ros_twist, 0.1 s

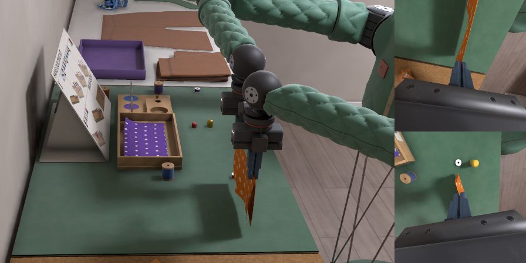R 646 158 153, 0 0 -100, -99 13 0, 2. L 669 346 154, 1 0 -100, -99 13 -1, 2. Camera 1134 1622 891, -22 -88 -43, -97 22 6

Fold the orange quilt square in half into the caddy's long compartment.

right_twist: {linear: {x: 0.001, y: -0.001, z: 0.069}, angular: {x: 0.00, y: 0.00, z: 0.00}}
right_gripper: {position: 0.001}
left_twist: {linear: {x: -0.007, y: 0.006, z: 0.072}, angular: {x: 0.00, y: 0.00, z: 0.00}}
left_gripper: {position: 0.001}
